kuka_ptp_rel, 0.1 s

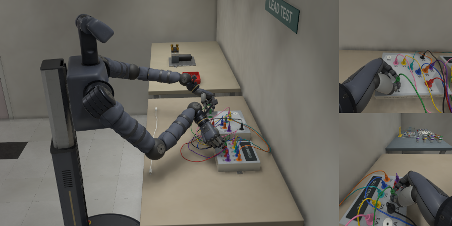R joints 37 -1 -41 78 -33 -113 140, 619 -146 80, 64 -17 -75, -26 -97 0, 2, tips 14 34 125, 16 58 125, 6 44 66, -10 42 59, -21 41 53. L joints 54 49 -62 77 84 -36 33, 663 233 87, 4 -63 -77, -100 -9 2, 2, tips 14 -34 124, 16 -58 125, 6 -44 67, -10 -41 60, -21 -41 54. Torso joints 694. Base. Camera 86 -1652 1008, 16 89 -43, 98 -19 -2

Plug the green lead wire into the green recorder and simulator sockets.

R: PTP_REL {A1 -0.20, A2 0.03, A3 -0.03, A4 0.03, A5 -0.06, A6 0.09, A7 0.13}
R: GRIP(0.0)
R: SET_middle({middle_x 0.1, middle_y 0.0, middle_z 1.4})
L: PTP_REL {A1 -0.28, A2 -0.15, A3 0.04, A4 -0.31, A5 0.16, A6 0.25, A7 -0.42}
L: GRIP(0.0)
